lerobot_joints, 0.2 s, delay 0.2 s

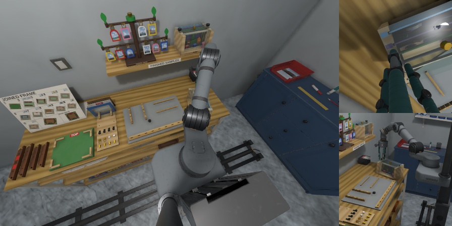R joints 20 15 58 63 -19 69 31, 598 -330 159, 0 0 -100, -100 -9 0, 39. Torso joints 864. Camera 5 145 864, 51 -18 -84, -34 -94 0
{"j1.pos": 20.1, "j2.pos": 15.2, "j3.pos": 57.8, "j4.pos": 63.5, "j5.pos": -19.0, "j6.pos": 69.2, "j7.pos": 30.7, "grip.pos": 31, "t1.pos": 863.8}

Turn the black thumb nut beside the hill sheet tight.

{"j1.pos": 27.4, "j2.pos": 5.7, "j3.pos": 57.1, "j4.pos": 65.0, "j5.pos": -18.4, "j6.pos": 68.2, "j7.pos": -22.5, "grip.pos": 31, "t1.pos": 863.8}
